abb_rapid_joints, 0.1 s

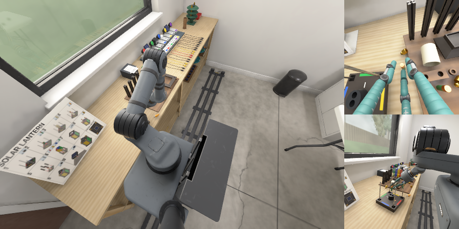R joints 12 71 62 126 90 55 -55, 456 -303 59, 71 0 -70, 34 -87 35, 33. Torso joints 821. Base. Camera -30 107 840, 23 -48 -85, -90 -43 0
MoveAbsJ [12.2,71.3,62.2,126.2,90.2,54.9,-55.4], vmax, fine, tool0;
g_MoveTo 32.5;
Set_torso [821.2];
Set_base [0.0,0.0,0.0];

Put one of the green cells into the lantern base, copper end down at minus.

MoveAbsJ [11.6,71.9,64.8,124.6,91.2,55.0,-56.9], vmax, fine, tool0;
Set_base [0.0,-0.1,0.0];
